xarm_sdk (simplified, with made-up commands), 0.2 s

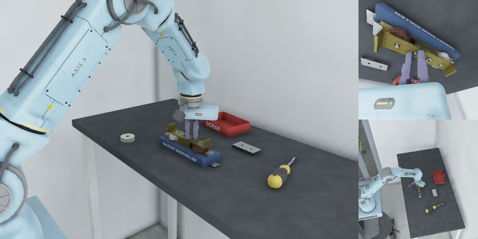R 581 66 63, 0 0 -100, -68 74 0, 10. Base. Camera 9 -577 412, 60 73 -33, 77 -63 1
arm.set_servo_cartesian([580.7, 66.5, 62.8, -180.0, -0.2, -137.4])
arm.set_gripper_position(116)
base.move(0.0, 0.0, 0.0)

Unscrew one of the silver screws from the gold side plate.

arm.set_servo_cartesian([579.9, 64.3, 63.8, -180.0, 0.3, -109.7])
arm.set_gripper_position(86)
base.move(-0.2, 0.0, 0.0)
